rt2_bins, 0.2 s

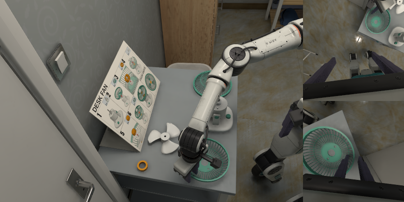R 593 -71 43, 0 0 -100, 89 46 0, 32. L 361 94 326, 0 0 -100, 0 -100 0, 128. Base. Camera 754 259 926, -13 -63 -76, -94 33 -12

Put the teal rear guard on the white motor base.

0 128 128 128 129 127 128 255 128 128 128 128 128 128 0 128 128 128
